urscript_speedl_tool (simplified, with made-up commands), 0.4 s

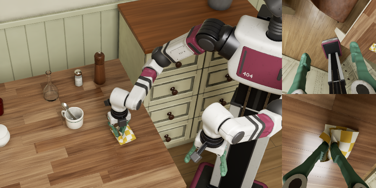R -22 1510 1288, 0 100 -1, 93 0 37, 2. L 251 1145 862, 0 100 0, -92 0 40, 100. Camera 1532, 3 70 71, 100 -5 0

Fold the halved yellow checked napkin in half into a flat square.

right: speedl(in_tool([0.000, 0.000, 0.000, 0.00, 0.00, 0.00]), a=5)
right: rq_move(255)
left: speedl(in_tool([0.000, 0.000, 0.000, 0.00, 0.00, 0.00]), a=5)
left: rq_move(0)
